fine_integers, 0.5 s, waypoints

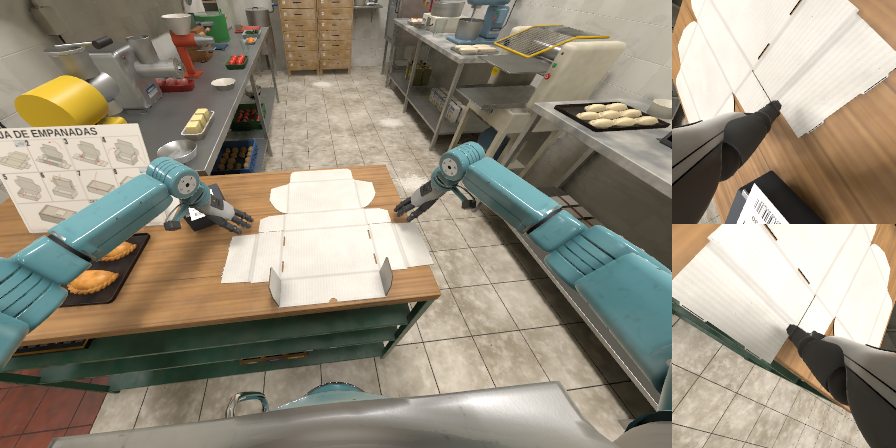R 577 -343 62, 20 -57 -80, 32 80 -50, 29, tips 55 104 74, 27 143 96, 5 153 102. L 572 312 61, 19 57 -80, -33 80 50, 28, tips 55 -104 74, 26 -141 101, 5 -153 102. Base. Camera 120 -7 558, 65 -6 -76, -9 -100 0
57664,-34329,6171,3678,27069,-8221,2935,5519,10386,7427,2672,14321,9630,477,15322,10228,57176,31240,6103,-3827,27089,8205,2827,5526,-10362,7416,2637,-14068,10054,451,-15310,10229,0,0,0

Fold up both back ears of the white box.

57951,-32840,3976,3579,27050,-8191,2889,5527,10381,7430,2674,14359,9587,477,15318,10234,57221,29320,3949,-3824,27079,8195,2891,5535,-10356,7418,2670,-14323,9717,451,-15315,10251,8,25,0
